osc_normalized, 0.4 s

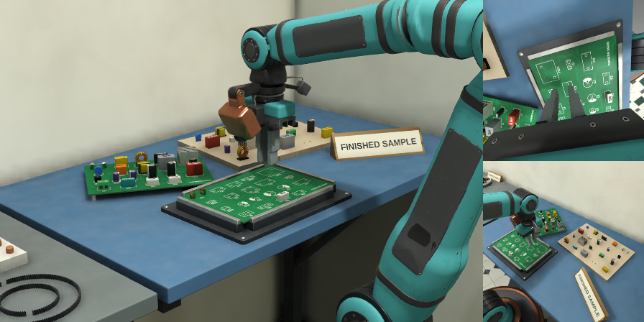R 372 -50 76, 0 1 -100, -99 12 0, 19. Base. Camera -585 1161 601, 61 -72 -33, -77 -64 -1

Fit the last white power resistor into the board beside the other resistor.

[0.515, -0.387, -0.002, 0.001, -0.004, -0.042, 0.65, 0.000, 0.000, 0.000]
